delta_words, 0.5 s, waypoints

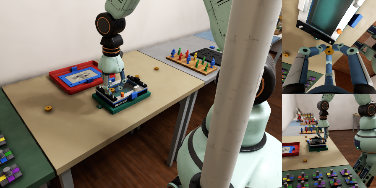R -85 406 631, 0 100 0, 70 0 -72, 19, tips 0 -17 146, 15 9 146, -16 9 146. Base. Camera 509, 4 55 83, 100 -8 0

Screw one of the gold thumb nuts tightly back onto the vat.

R right 6 down 14 away 7 ccw 1 close 15t500511495i485493492m515491492
